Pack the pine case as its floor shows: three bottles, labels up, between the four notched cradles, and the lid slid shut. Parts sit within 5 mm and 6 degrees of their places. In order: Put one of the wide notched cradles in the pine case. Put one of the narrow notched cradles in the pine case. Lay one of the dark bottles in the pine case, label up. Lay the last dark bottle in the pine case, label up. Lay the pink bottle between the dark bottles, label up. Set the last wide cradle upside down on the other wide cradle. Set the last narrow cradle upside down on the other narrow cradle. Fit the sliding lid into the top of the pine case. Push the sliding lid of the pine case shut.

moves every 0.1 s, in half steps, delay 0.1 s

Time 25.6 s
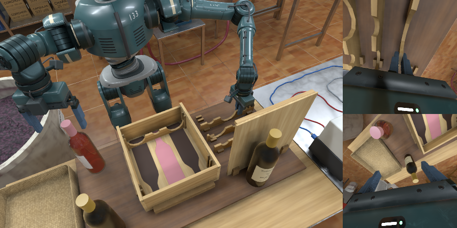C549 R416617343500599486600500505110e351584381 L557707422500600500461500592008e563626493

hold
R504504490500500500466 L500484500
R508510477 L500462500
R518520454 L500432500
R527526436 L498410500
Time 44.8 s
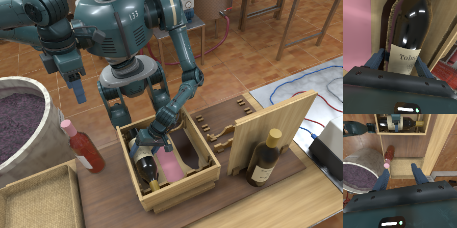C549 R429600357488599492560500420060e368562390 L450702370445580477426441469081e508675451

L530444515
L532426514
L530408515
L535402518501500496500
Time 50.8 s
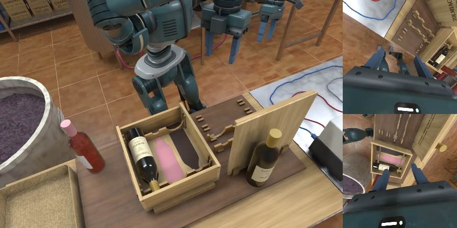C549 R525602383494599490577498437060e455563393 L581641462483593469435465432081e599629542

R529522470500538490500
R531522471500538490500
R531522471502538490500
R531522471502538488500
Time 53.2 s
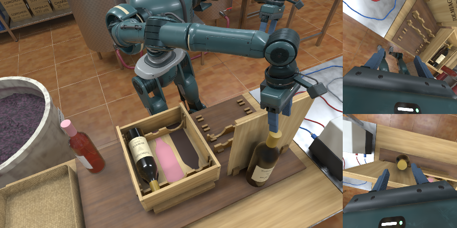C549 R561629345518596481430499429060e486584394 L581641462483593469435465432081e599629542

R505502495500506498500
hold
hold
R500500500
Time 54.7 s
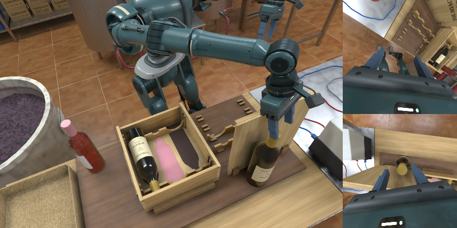C549 R561635343519596479427500432060e485585392 L581641462483593469435465432081e599629542

R498550498
R500544500
R500538500
R500526500
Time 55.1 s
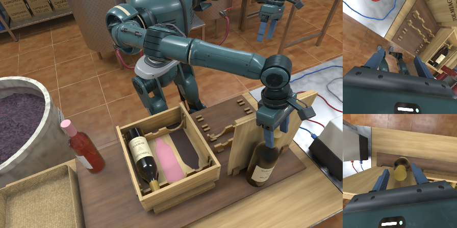C549 R561645343519596479427499432060e484588389 L581641462483593469435465432081e599629542

R500516500
hold
hold
hold
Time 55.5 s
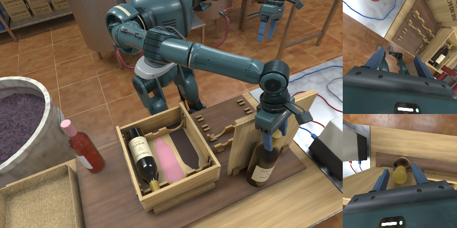C549 R561647343519596479427500432060e483589389 L581641462483593469435465432081e599629542

R500500500500500500460
R500500500500500500460
R500500500500500500460
R500500500500500500460
R500500500500500500462
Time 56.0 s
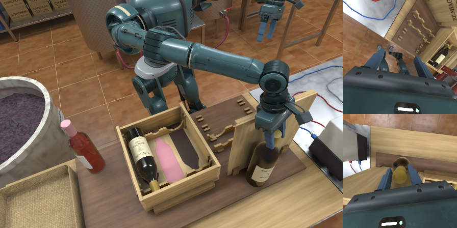C549 R561647343519596479427500432034e483589389 L581641462483593469435465432081e599629542

hold
hold
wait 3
R498492500
R498482498
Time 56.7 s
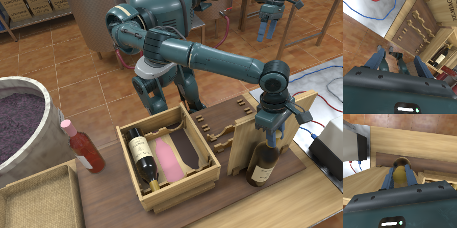C549 R561647343519596479427500432028e483589389 L581641462483593469435465432081e599629542

R491460492
R480438488
R459420477
R441410464
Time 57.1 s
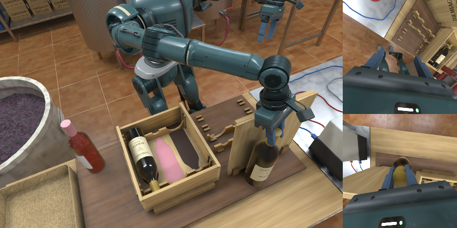C549 R557638341519596479427500432028e480585389 L582641462482593469435465432081e599629542

R430410456
R430414458
R426422469498498498500
R422426483
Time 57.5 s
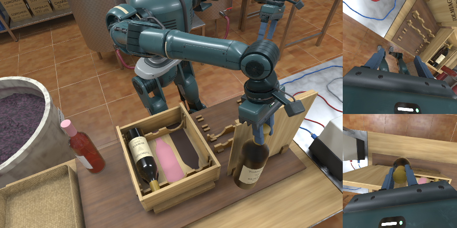C549 R542622332519596479427499431028e470579387 L582641462482593469435465432081e599629542

R413436501
R408446517
R404462530
R404474543e384498491
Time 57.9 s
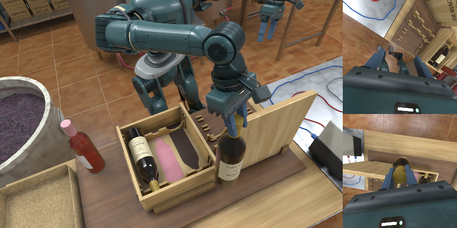C549 R523613334519596479427499431028e450573385 L581641462482593469435465432081e599629542

R402484550500500500500e381512494
R404490553e390514502
R406492555e391518510
R407494555e401534508
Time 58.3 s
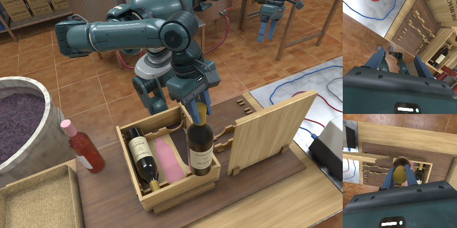C549 R506612343519596478427499431028e431575384 L581641462482593469435465432081e599629542

R417492549e418544504
R430494541e432542507
R453492528e456528507
R470492519e475516506
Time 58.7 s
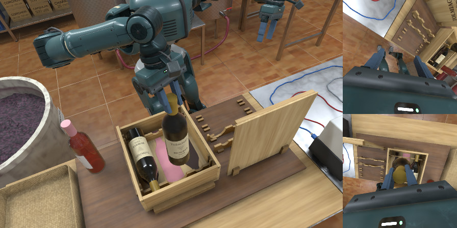C549 R489613353519596479428500431028e411585386 L581641462483593469435465432081e599629542

Re489504504
hold
R500490502
hold
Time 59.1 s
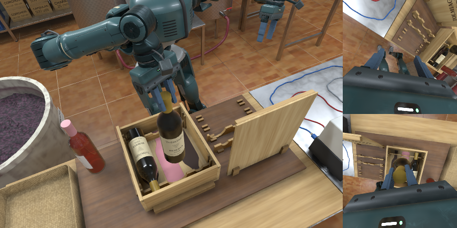C549 R487613354520596479428500431028e409585387 L581641462483593469435465432081e599629542

R499490504
R504490503 B500499499
R507492505 B500498498
R513492506 B499497497
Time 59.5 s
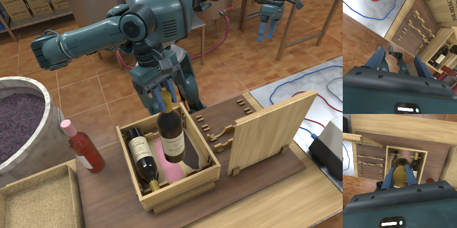C549 R487613354520596479427500431028e409585387 L581641461482593469435465432081e599629542

R517492509498498500500 B499496495
R522490512 B499494494
R526492513500496500500 B499493492
R530494513 B498492491
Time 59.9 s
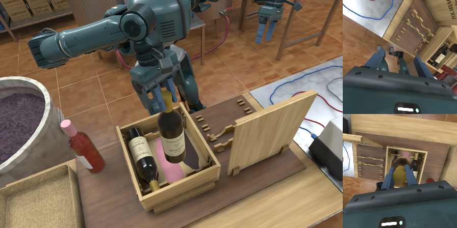C549 R488612354520596478427500432028e408584386 L579641459482593469434465433081e598629539

R534492516500496502500 B498491489
R539490519498494502500 B498490488
R546490518498494500500 B498489487
R548492518500494498500e533478497 B497488487
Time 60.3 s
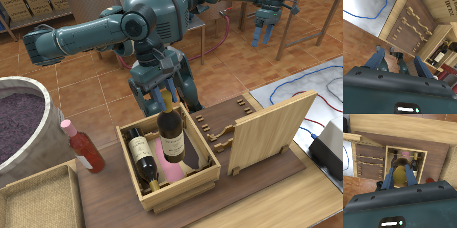C549 R488612354519596479427499431028e407579385 L573641452481593470432465436081e595629532

R551492523500494500500e537476498 B497487486
R553492525500494500500e543474499 B497487484
R557492524498494502500e547474500 B497486483
R559492524500494500500e547478498 B497485483
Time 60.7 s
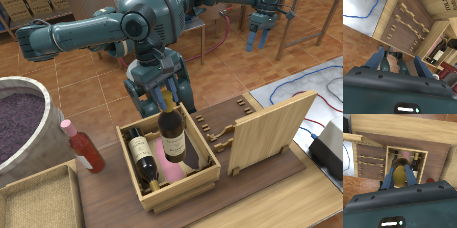C549 R488613355520596479427500431028e406576384 L567641446480593471429465438081e592629526

R560490526500492500500e551478498 B497484482
R562492527500492500500e553480499 B497484481
R564492527498492500500e557480501 B496483481
R568492528498492500500e559482502 B496483481
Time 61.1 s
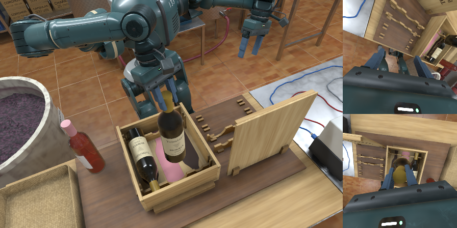C549 R488613354519596479427499431028e405571383 L557641436478593472426465443081e587629513

R568490530498492500500e559484502 B496483480
R566490529500492500500e560486502 B497483480
R568492530500492500500e560486504 B497483480
R568492528500492500500e560488506 B496483480
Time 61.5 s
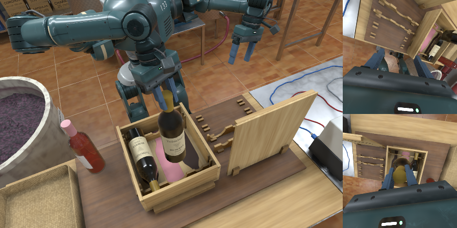C549 R488612354519596479427500431028e405568382 L547641427476593473423465447081e581629503

R566492527498492500500e560490506 B496483480
R564490529498492500500e559492508 B496483481
R564492529500492500500e559494508 B497483481
R562494527500492500500e558496508 B497484482
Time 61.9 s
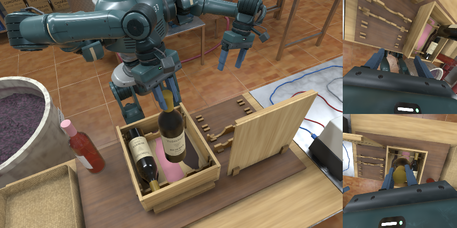C549 R488613355519596479427499431028e405567383 L537641420475593475420465452081e575629493

R559492524500494500500e555496509 B497485483
R559492524498494500500e553498511 B497485483
R555492525498494500500e551500511 B497486483
R551492523500494500500e547500512 B497487484
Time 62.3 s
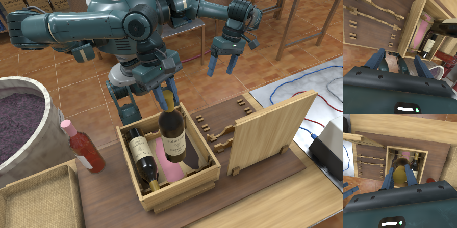C549 R488613354519596478427499431028e405567384 L527641413474593476417465456081e569629484

R549492520500494500500e547500512 B497487486
R545490520500494500500e543502511 B497488487
R541490519498494500500e539502511 B498489488
R536492516500496500500e535502510 B498490488
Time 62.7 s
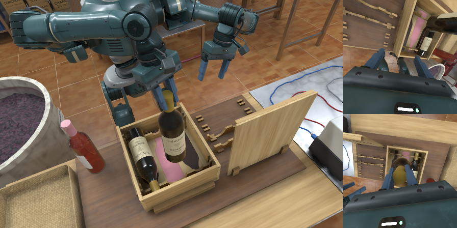C549 R488612355519596479428499431028e405568386 L519641408473593477416465459081e564629478

R532494516500496498500e531502509 B498491490
R528492515e527502509 B498493491
R522490512500498500500e525502508 B499494493
R519490509500498500500e521500508 B499495494
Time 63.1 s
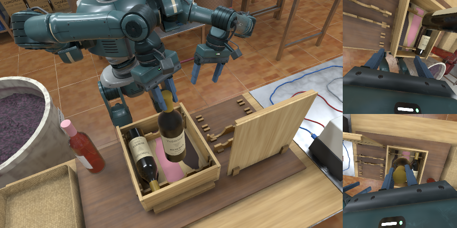C549 R488612354519596479427500432028e406569387 L514641405472593478415465461081e561629473

R515494507e515500507 B499496496
R507492505498498500500e509498506 B500497497
R503490505e506498503
Re502498502
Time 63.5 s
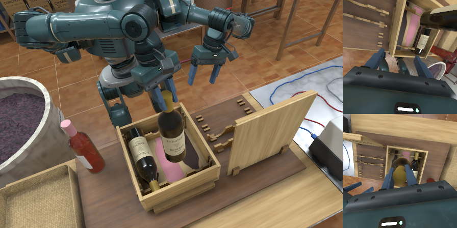C549 R487612354519596478428499431028e406569388 L512641404472593478414465462081e559629472

hold
hold
hold
hold
hold
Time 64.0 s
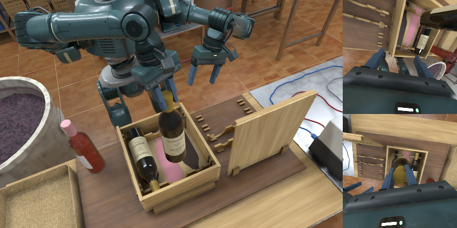C549 R488613354519596479428499431028e406569388 L512641404472593478414465462081e559629472

L500500502500500500523
R495492505500496500500 L496500499496502501500
R491492507500492500500 L493500495492504501500
R482492511500484500500 L488502490486510502500
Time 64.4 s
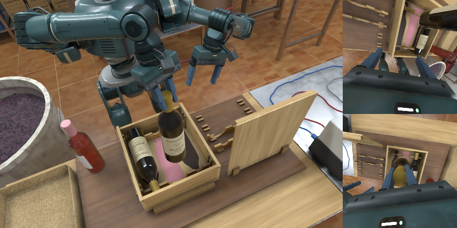C549 R487613355520596479429499429028e405569387 L512641403471593476414464464100e559630472

R475494516500476500500 L482506485479514503500
R468494519500470500500 L477508482473518504500
R466494523500464500500 L473508479469520505500
R461494524500462500500 L471508477466522507500
